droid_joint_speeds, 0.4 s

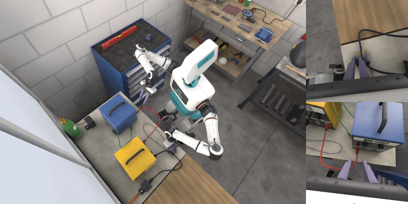R joints 115 41 -84 125 -84 89 -111, 410 -109 168, 39 11 -91, 27 -96 0, 39. L joints 117 54 -120 123 -87 96 -16, 359 324 16, -7 36 -93, 98 18 0, 14. Torso joints 244. Base. Camera 695 472 1314, -27 -41 -87, -87 49 4

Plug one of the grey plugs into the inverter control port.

[0.00, 0.00, 0.00, 0.00, 0.00, 0.00, 0.00, 0.69, 0.22, 0.00, 0.19, -0.02, 0.29, 0.26, -0.06, 1.00, 0.000, 0.000, 0.000, 0.000]
